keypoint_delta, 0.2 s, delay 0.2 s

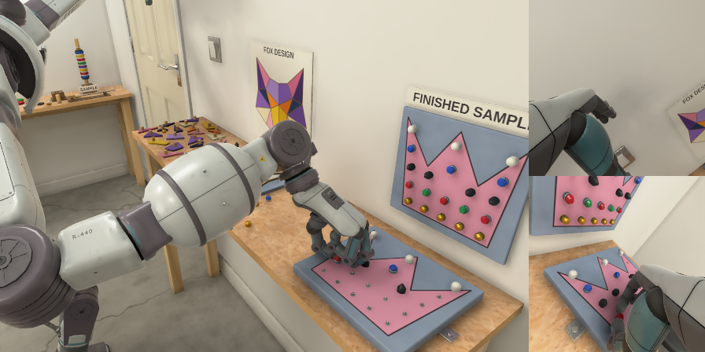R 128 484 571, -1 100 0, 79 0 -61, 4, tips 24 41 133, 27 75 136, 9 56 78. L -284 0 1247, 30 93 19, -83 36 -42, 119, tips 22 14 152, 30 -130 154, 6 -130 154. Base. Camera 1346, -1 46 89, 100 3 0

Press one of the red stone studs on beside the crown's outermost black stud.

R500492500496500503503500497t500500500i500500499m500498514 L500500500 B500500500
